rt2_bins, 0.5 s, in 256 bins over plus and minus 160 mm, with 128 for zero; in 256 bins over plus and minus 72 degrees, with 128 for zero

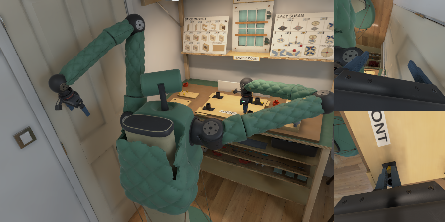R 619 -321 81, 0 0 -100, 99 -12 0, 12. L -120 424 427, 32 12 -94, 6 99 15, 110. Base. Camera -825 -530 991, 74 44 -51, 43 -89 -14

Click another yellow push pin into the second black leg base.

0 128 128 117 128 128 128 255 128 128 128 128 128 128 0 128 128 128
